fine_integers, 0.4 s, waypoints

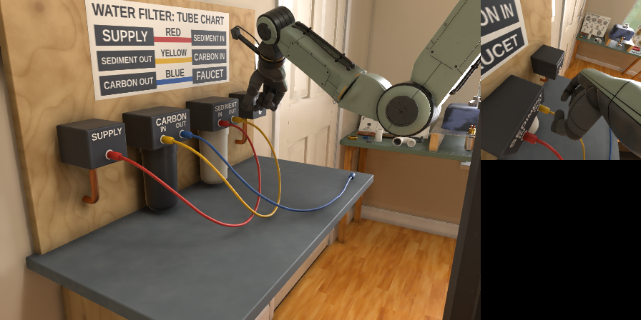R 140 -617 1073, 27 -34 -90, -94 -31 -16, 12, tips 22 34 129, 23 78 131, 8 52 85, -13 50 74. Base. Camera 853 164 1251, -63 -73 -29, -76 65 0
14004,-61716,107318,23686,-17666,6504,1206,2205,3382,12904,2330,7833,13083,838,5163,8522,-1341,5001,7408,0,0,0

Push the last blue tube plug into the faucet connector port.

8156,-56569,107544,20145,-19322,6985,1071,2197,3483,12896,2328,7830,13096,766,5225,8964,-1334,4805,7921,-6,-1,0
